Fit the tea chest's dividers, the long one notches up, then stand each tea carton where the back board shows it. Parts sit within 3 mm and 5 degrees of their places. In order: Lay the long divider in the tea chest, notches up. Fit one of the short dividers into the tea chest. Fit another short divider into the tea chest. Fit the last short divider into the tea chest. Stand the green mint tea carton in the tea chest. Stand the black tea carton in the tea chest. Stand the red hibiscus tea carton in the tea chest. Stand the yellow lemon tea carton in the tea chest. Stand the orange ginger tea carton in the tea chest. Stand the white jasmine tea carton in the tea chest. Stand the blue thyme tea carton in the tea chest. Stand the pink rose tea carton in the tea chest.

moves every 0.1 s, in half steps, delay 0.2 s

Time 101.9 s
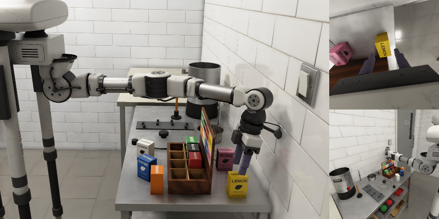C519 R562626471484599499507500400055e497573524

R500512500
R500512500
R500512500
R500512500
R500514500
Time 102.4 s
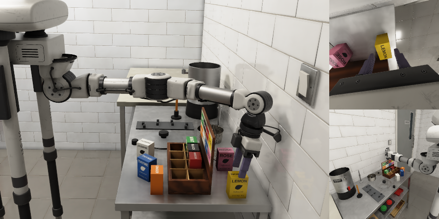C519 R562629471484599499507500400055e497575524

R500514500
R500512500
R500512500
R500512500
R500510500
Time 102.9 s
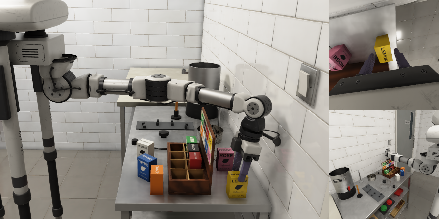C519 R562632471484599499507500400055e497576524

hold
hold
R500500500500500500497
hold
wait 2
R500500498500500500497
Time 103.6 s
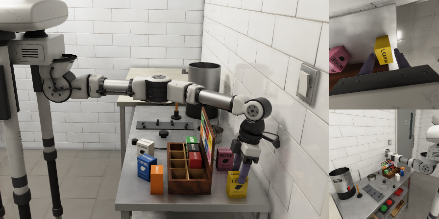C519 R562634471484599499507500400052e497577524

hold
R500500500500500500497
hold
R500498500500500500497
hold
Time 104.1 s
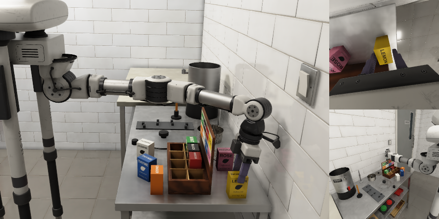C519 R562634471484599499507500400043e497577524

R500500500500500500497
hold
R500500500500500500497
R500500500
hold
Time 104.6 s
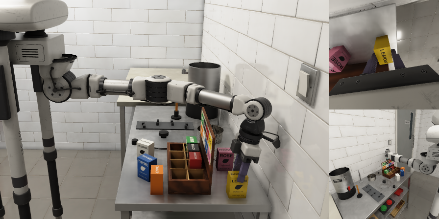C519 R562634471484599499507500400039e497577524

hold
R500490500
R500476500
R500450500
R500428500
R496408498
R492400495
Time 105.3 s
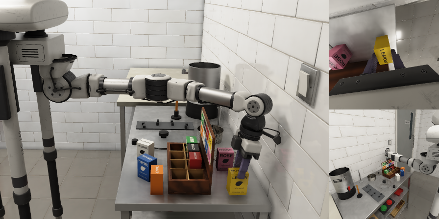C519 R562627471484599499507500400039e497573523

R479410486
R462430475500498500500
R443458461500494500500
R430476452498484500500
R426490449496460500500
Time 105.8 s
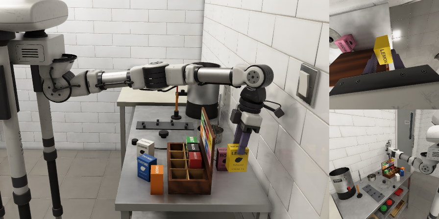C519 R555605466485599499508500400039e496563525

R432496454494436499500
R435498460492422497500
R437498466490418497500
R436498476492418495500
R439496491492418495500
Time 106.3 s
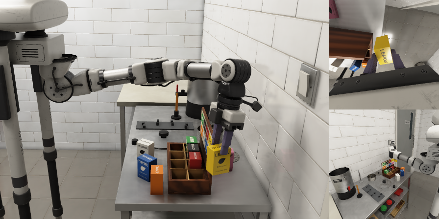C519 R539604456490599489551496414039e496563538

R447496513495420493500
R460496539495422493500
R481498559497422494500
R496498572497424494500
R501500580498444496500
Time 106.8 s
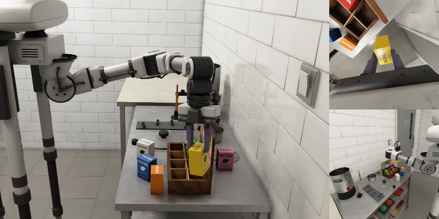C519 R526603459506598482594488467039e492557556

R501502584500466498500
R500508572
R501514554
R501524532
R501530514
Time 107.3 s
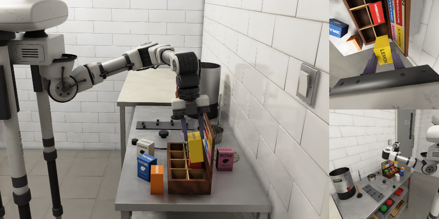C519 R526604478515598485599485502039e485555572

R500528504
R500520500
R500512500
hold
hold
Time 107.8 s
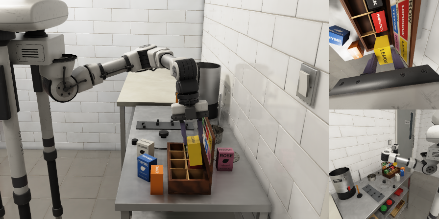C519 R526610481515598485599485501039e485558574

R500500500
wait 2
R500510500
R500522498
R502542498498500500500
R504554500
R504560502
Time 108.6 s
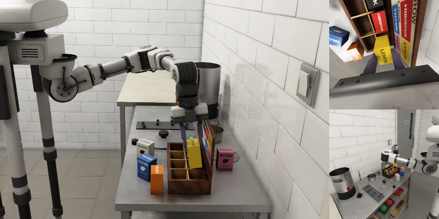C519 R527614480515598485599485501039e485560574

R504556500
R504552498
R502546500
R502534500
R500522500500500498526
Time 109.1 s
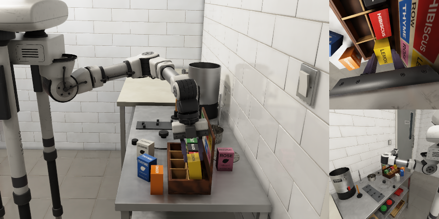C519 R528627481514598484599486501039e487567574

R502510500
R500504500500500500500
hold
R500500500
hold
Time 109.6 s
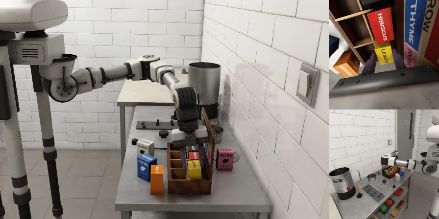C519 R528631481515598484599485501059e487568574

hold
hold
R500490500
R500478500
R498466500
R494462499
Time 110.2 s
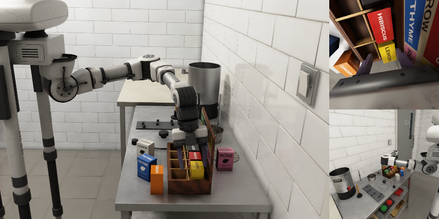C519 R528628481515598484599485501065e487567574

R476464496504500502500
R455470492505500507497
R425480487511500511500e506482482
R407488486515498515500
R403494483517498516500
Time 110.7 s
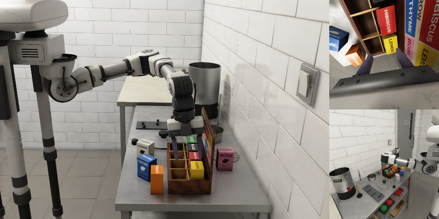C519 R516621479510599490599490501065e486562573

R413496486515498515500
R431502490511500511497
R449508491507500509500
R470518493504500504497
R486524497
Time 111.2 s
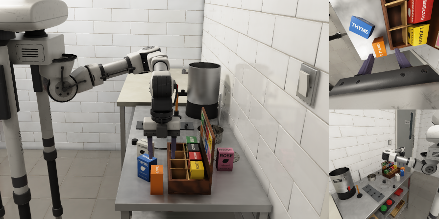C519 R499621476501600500600499501059e489558567

R498524500
R500518500
R500510500
R500506500
hold
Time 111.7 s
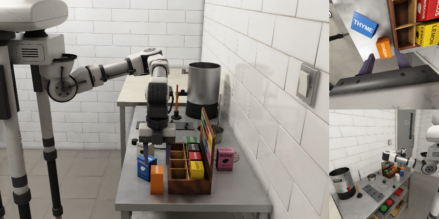C519 R497626476500600500600500501056e489560566

hold
hold
R500508500
R500520500500498500497
R500534500
R500540500
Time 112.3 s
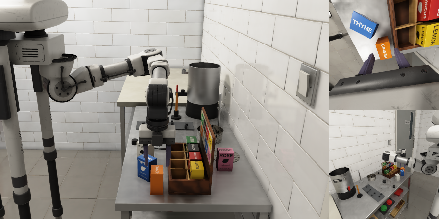C519 R497628476500600500600500502056e490561566

R500534500
R500522500500500500497
hold
R500502500500500500497
R500500500
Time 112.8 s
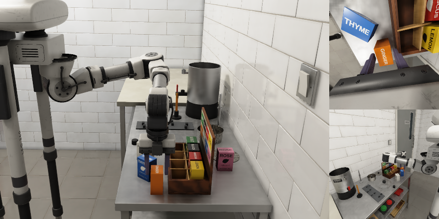C519 R498635476500600500600500502050e490564566

R500500500500500500497
hold
R500500500500500500497
hold
R500500500500500500497
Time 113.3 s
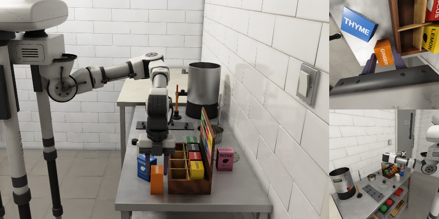C519 R498635476500600500600500502041e490564566

hold
R500500500500500500497
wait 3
R500490500
R500476500
R500454500
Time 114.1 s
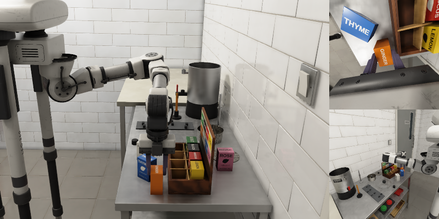C519 R498634476500600500600500502039e490564566

R502434502
R503418508
R506412521
R514422541
R520440564
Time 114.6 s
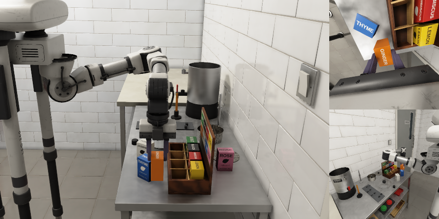C519 R498615479500600500600500502039e487556568

R528462587500500502500
R533476601
R534482609
R534482609502502500500
R535482607e448514566
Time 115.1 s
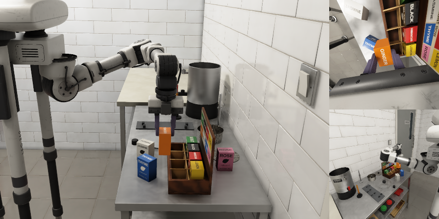C519 R506607502500600500600500502039e476554585

R533484603
R530488595
R525492581
R519502562
R514514543
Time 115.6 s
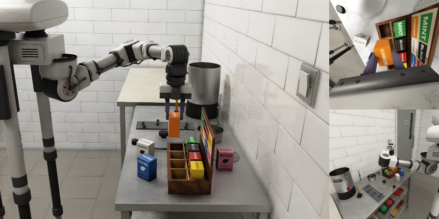C519 R513604524500600500600500501039e464557599

R508528525
R503536510
R500532500
R500520498
R500510498
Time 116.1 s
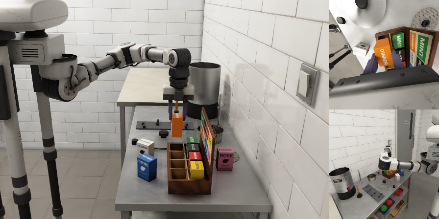C519 R515610530500600500600500501039e461561602

R500504500
R500502500
hold
hold
hold
R500510500
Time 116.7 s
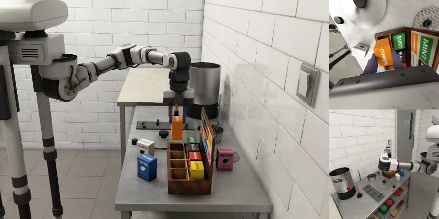C519 R515612530500600500600500501039e462561602

R502522500
R502542500
R502556500
R500560500498502500500
R500556500
R500552500500500500500
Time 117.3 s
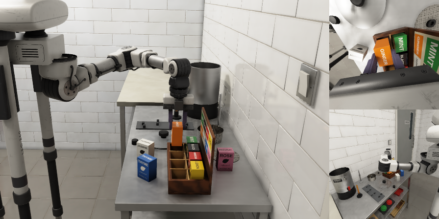C519 R516622530500600500600500501039e462566603

R502546500
R500536500
R500524500500500500509
hold
hold
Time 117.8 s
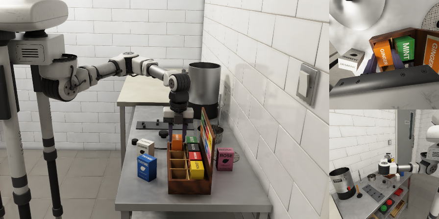C519 R516633530499600500600501501039e462571603

hold
hold
hold
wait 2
R500490500
R500480500
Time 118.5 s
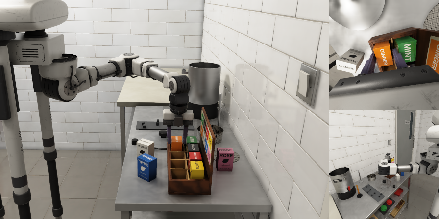C519 R516633530499600500600501501048e463572603

R500468500
R496462500500498500500
R480464498500488500500
R462470495500474500500
R446478493500452500500
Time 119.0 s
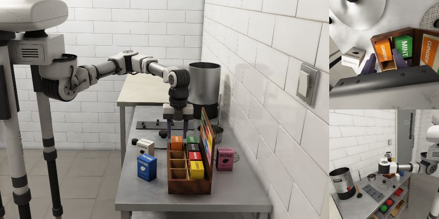C519 R514625530500600500600500504048e462568604

R436482492500434500507
R430488492500424500500
R428490492500422500500e468480517
R429494490500424500500
R432496492500428500500
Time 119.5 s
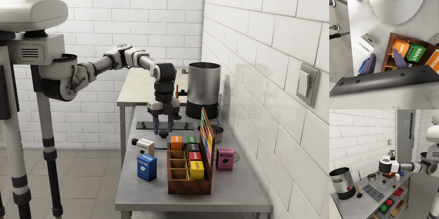C519 R498621528500600500583500555055e455562607

R444502493500446500500
R458506494498466500500
R476516496498484502500
R490524499500494502500
R498524500
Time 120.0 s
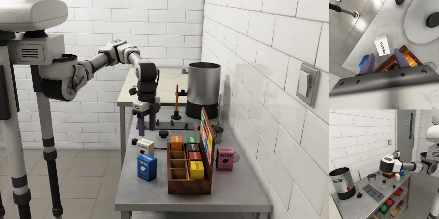C519 R486623527500600500554500584055e449558610

R500518500
R500510500
hold
hold
R500500500
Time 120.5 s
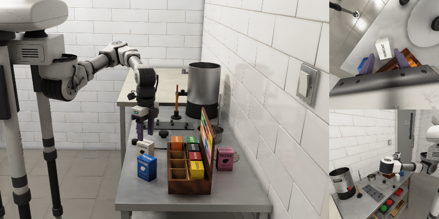C519 R485626527500600500554500584055e450560610

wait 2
R500510500500498500500
R500520500500498500497
R500532498
R500536498
R500532500
R500522500500500500497
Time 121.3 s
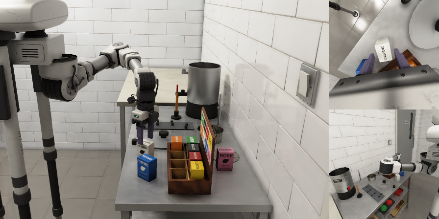C519 R485632526499600500553500585052e451562609

hold
R500502500500500498497
hold
R500500500500500500497
R500500500
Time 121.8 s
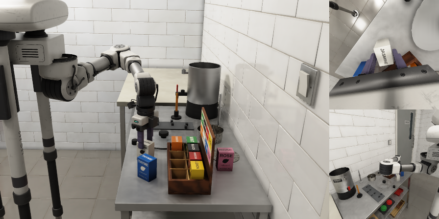C519 R485634526500600500553500585046e452564610

R500500500500500500497
hold
R500500500500500500497
hold
hold
hold
